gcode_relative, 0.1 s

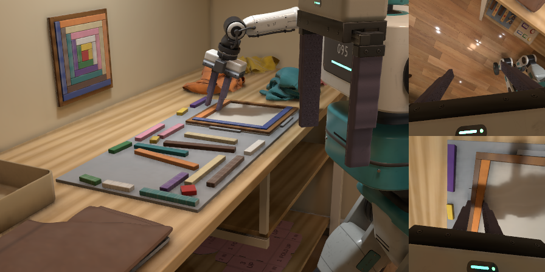R 293 -620 38, 23 -17 -96, -75 59 -29, 30. L 370 450 301, 0 0 -100, 0 -100 0, 128. Base. Camera 620 998 507, -17 -93 -33, -98 19 -2

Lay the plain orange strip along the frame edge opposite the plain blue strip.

T1 G91 G1 X0.6 Y-0.4 Z-0.1
